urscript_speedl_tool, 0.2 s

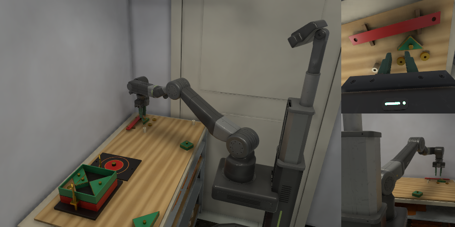R -183 811 1678, 0 100 0, 45 0 89, 30. Base. Camera 896, 0 43 90, 100 0 0

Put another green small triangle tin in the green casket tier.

speedl(in_tool([0.001, 0.002, 0.001, 0.00, 0.00, 0.00]), a=5)
rq_move(185)
set_base([0.000, -0.171, 0.01])
